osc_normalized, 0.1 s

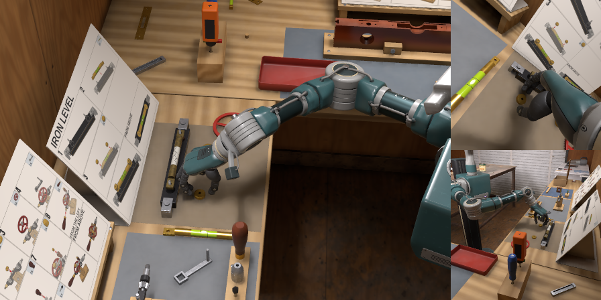R 617 108 30, 0 0 -100, 94 35 0, 37, tips 14 21 125, 24 73 125, 7 73 125, -10 41 63, -21 39 58. Base. Camera 29 1102 1426, 31 -60 -74, -89 -45 -1

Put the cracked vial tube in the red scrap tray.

[0.038, -0.022, 0.120, 0.000, 0.000, 0.000, 0.45, 0.001, 0.039, -0.006, 0.000, -0.014, -0.004, 0.001, -0.015, -0.011, 0.000, 0.002, -0.011, 0.004, 0.000, -0.006, 0.000, 0.000, 0.000]
